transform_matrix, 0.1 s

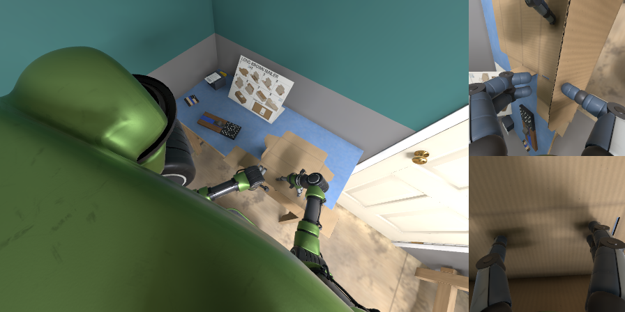R 467 -53 867, 1 -1 -100, 4 -100 1, 126, tips 0 -75 146, 12 72 148, -12 72 147. L 388 114 940, 68 3 -73, -73 -3 -68, 41, tips 0 29 128, 12 -29 131, -12 -29 131. Base. Camera 76 41 1779, 34 28 -90, 64 -77 0
right matrix: 0.999 0.037 0.012 0.467 0.037 -0.999 -0.007 -0.053 0.012 0.008 -1.000 0.867; gripper: 0.126; thumb: 0.000 -0.075 0.146; index: 0.012 0.072 0.148; middle: -0.012 0.072 0.147
left matrix: 0.042 -0.730 0.682 0.388 -0.999 -0.031 0.028 0.114 0.001 -0.683 -0.730 0.940; gripper: 0.041; thumb: 0.000 0.029 0.128; index: 0.012 -0.029 0.131; middle: -0.012 -0.029 0.131
base: 0.000 0.000 0.000

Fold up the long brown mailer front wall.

right matrix: 0.999 0.047 0.000 0.463 0.047 -0.999 -0.001 -0.055 0.000 0.001 -1.000 0.856; gripper: 0.115; thumb: 0.000 -0.071 0.148; index: 0.012 0.068 0.149; middle: -0.012 0.064 0.150
left matrix: 0.051 -0.786 0.616 0.427 -0.999 -0.041 0.030 0.116 0.001 -0.617 -0.787 0.921; gripper: 0.037; thumb: 0.000 0.025 0.127; index: 0.012 -0.030 0.131
